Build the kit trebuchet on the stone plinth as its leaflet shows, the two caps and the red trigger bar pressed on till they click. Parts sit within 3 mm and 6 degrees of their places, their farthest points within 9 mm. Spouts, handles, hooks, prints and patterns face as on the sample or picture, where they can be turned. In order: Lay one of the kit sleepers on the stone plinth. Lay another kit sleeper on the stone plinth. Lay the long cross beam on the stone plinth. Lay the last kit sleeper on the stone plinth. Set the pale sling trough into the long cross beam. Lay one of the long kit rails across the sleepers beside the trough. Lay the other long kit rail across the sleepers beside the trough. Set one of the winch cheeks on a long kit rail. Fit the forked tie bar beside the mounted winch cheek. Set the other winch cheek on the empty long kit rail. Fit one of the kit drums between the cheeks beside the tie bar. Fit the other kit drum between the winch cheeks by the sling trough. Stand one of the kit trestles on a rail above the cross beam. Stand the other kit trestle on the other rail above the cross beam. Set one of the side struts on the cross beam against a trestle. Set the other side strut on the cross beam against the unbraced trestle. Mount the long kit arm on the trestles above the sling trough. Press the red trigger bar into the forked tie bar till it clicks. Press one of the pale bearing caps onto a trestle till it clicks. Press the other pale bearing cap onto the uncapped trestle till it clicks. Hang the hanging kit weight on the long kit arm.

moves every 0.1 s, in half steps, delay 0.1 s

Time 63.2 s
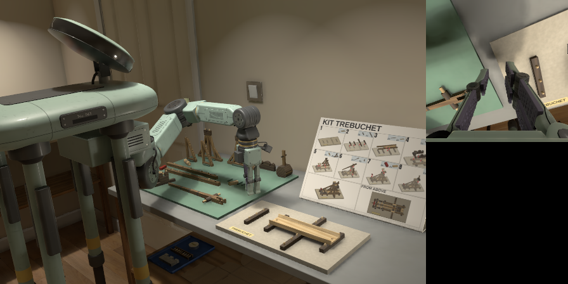C516 R517634592500600500549500413028e450580656

R452502594501438503500
R453502593502438501500
R452502594502438501500
R452502594502438501500
R452502594502438501500e409502494
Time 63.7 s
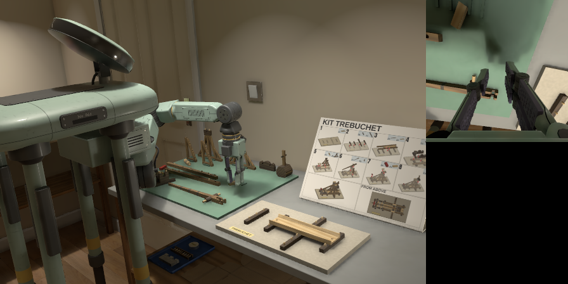C516 R506634614500600499585499448028e427579658

R453502593502438501500
R453502593499438502500
R452502594500438500500
R452500594502438501500
R453502593502438501500
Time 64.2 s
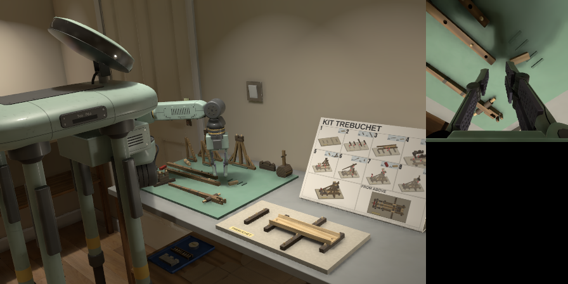C516 R491635641500600499600500509028e400579653

R452502594502438501500
R454502591502440501500e458498481
R457502584502444501500e467502485
R464504571502452501500
R472504551502464501500
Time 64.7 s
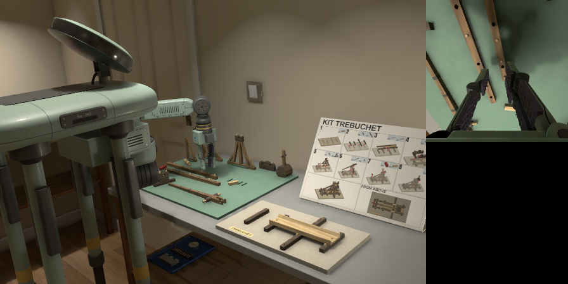C516 R480635663500600500583500556028e391578649

R484502532500478500500
R493500514
R498502504502498501500
R500500500502500501500
hold
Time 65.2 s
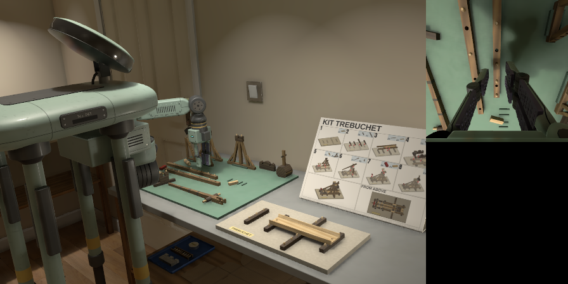C516 R476636671500600500571500570028e389578648

R501506498
R501518498
R501530498
R500538500
R500538500
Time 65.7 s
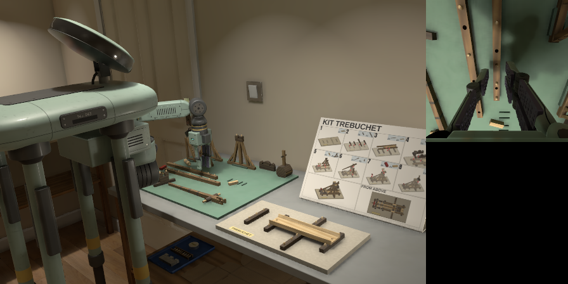C516 R476640670500600500572500570028e389580649

R500530500
R500518500
R500508500
hold
hold
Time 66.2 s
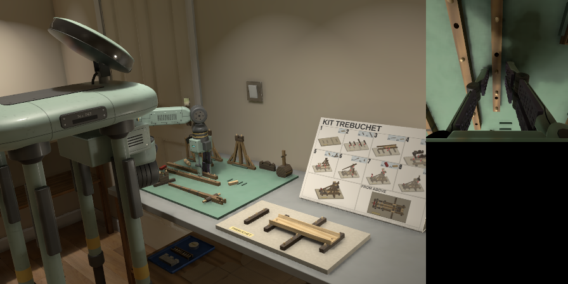C516 R476646670500600500572500570028e389582649

R500500500500500500472
hold
hold
hold
hold
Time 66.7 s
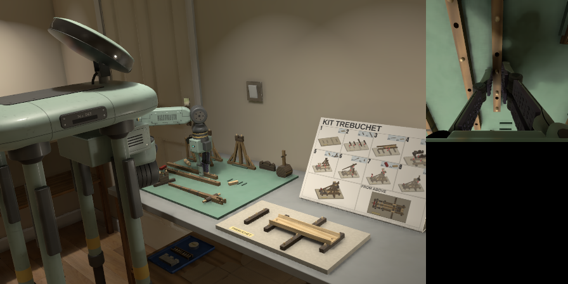C516 R476646670500600500572500570014e389582649

hold
hold
hold
R500496500
R500490500
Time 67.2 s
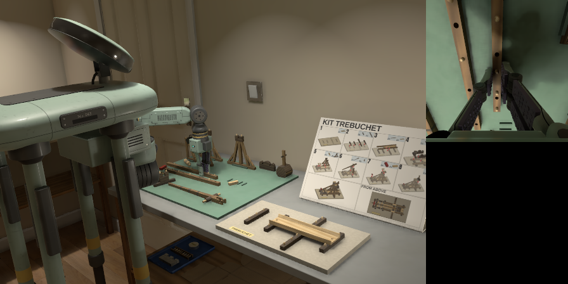C516 R476646670500600500572500570013e389582649

R500478500
R500464500
R500456500
R500456500
R500466500
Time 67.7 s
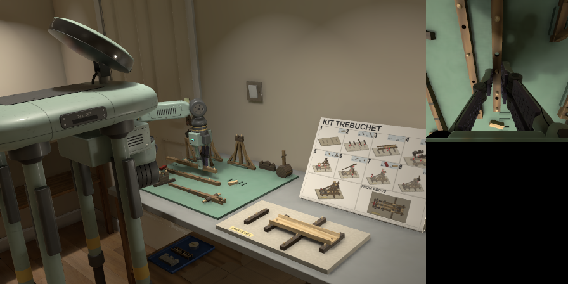C516 R476638670500600500572500570013e389579648

R500484500
hold
hold
R499500475500514500500
R501498445500530500500
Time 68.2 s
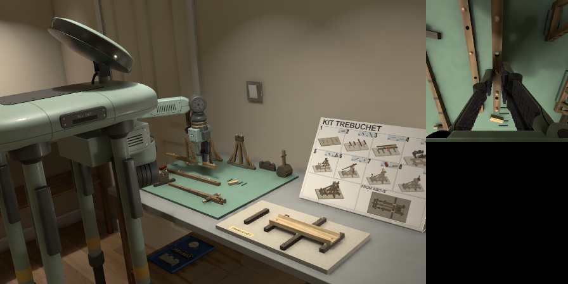C516 R476635669500600500574500567013e389577648

R504498417500546500500
R507498403500556500500e496512503
R510500393500562500500
R513498395497564501500
R516498398497564501500
